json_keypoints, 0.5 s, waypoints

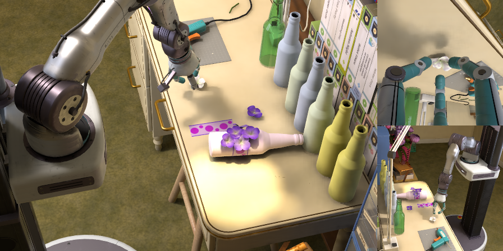R 405 291 49, 26 22 -94, -20 97 17, 28, tips 0 -21 123, 17 10 123, -18 10 123. Camera 111 -858 1216, 16 64 -75, 97 -24 1
{"arm": {"points": [374.1, 265.3, 162.0, 409.8, 268.2, 45.1, 400.4, 314.1, 53.0], "thumb": [0.0, -20.6, 123.2], "index": [17.5, 10.1, 122.8], "middle": [-17.8, 10.3, 123.3]}}

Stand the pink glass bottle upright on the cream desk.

{"arm": {"points": [374.3, 265.7, 232.2, 410.2, 268.2, 115.2, 400.8, 314.4, 123.1], "thumb": [0.0, -20.0, 122.5], "index": [17.2, 9.7, 122.8], "middle": [-17.5, 10.7, 123.3]}}
